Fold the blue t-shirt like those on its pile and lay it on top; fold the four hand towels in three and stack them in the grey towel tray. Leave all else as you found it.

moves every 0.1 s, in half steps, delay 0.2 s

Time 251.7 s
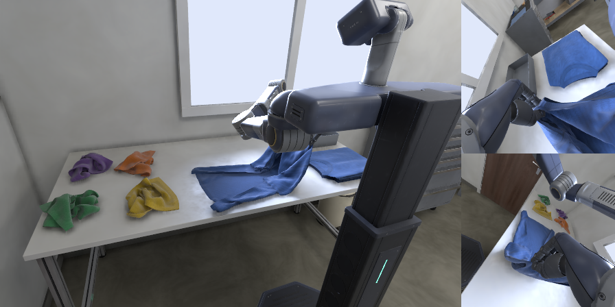C527 R595616510490599498403489479000t514540625i522549625m504550627r488547622l472549609e695590493 L580616557496600497418496442000t515462625i521449626m504451626r487453622l473451609e519586484

R540536511500500504500e515526456 L542534511502496500500
R540536511500500504500e513524458 L540534511500496498500
R538536511 L538534511502494498500
R538536511498500502500 L538536511504494498500
R538536511 L538536509504494496500
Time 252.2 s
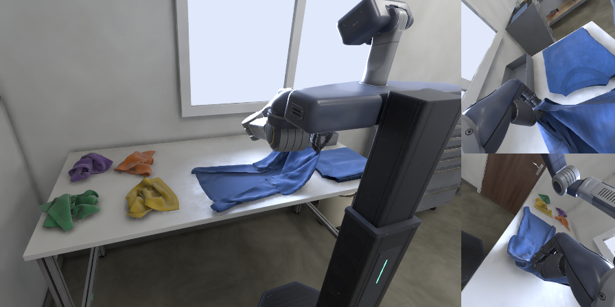C527 R606626514486599497403485479000t514540625i522549625m504550627r488547622l472549609e699597480 L592626561497600498421496439000t515462625i521449626m504451626r487453622l473451609e529588485

R536538509500500502500 L538538509504494496500
R536538509500500504500 L538538509504494496500
R536540509 L536538509504494496500
R532542509500500502500e500512480 L534540509504492494500
R530544510500500502500e498510484 L532542507504492494500
